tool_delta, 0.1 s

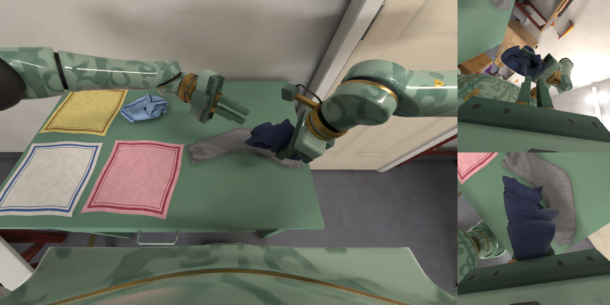R 134 373 220, -31 95 11, 42 3 91, 19. L 30 309 277, 87 14 -48, 34 -87 36, 13. Base. Head 0 60. Camera 1302, 0 87 50, 100 0 0

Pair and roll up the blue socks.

R476492517510496491497 L500500500 B500500500
